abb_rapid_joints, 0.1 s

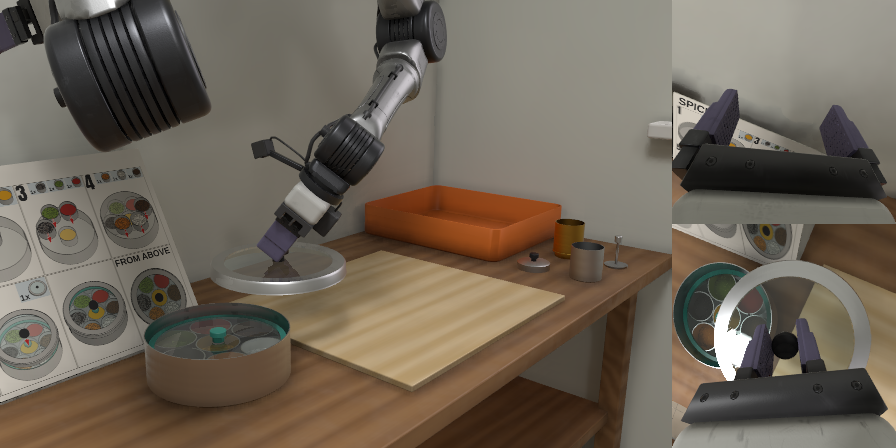R joints 4 42 -107 109 -49 -64 -86, 67 -137 148, 54 29 -79, 48 -88 0, 29. L joints -32 4 -44 137 -73 -55 -122, 281 80 441, 95 15 -27, 18 -97 12, 94. Torso joints 738. Base. Camera -601 572 429, 60 -76 -25, -79 -62 0
T_ROB_R: MoveAbsJ [4.3,42.5,-106.6,109.2,-49.1,-64.1,-86.0], vmax, fine, tool0;
T_ROB_R: g_MoveTo 28.8;
T_ROB_L: MoveAbsJ [-32.3,3.9,-44.2,137.5,-73.0,-54.6,-121.7], vmax, fine, tool0;
T_ROB_L: g_MoveTo 94.0;
Set_torso [737.8];
Set_base [0.0,0.0,0.0];

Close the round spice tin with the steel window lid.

T_ROB_R: MoveAbsJ [5.1,36.2,-107.3,108.0,-45.3,-64.0,-93.9], vmax, fine, tool0;
T_ROB_R: g_MoveTo 18.4;
T_ROB_L: MoveAbsJ [-32.3,4.0,-44.2,137.5,-72.9,-54.6,-121.6], vmax, fine, tool0;
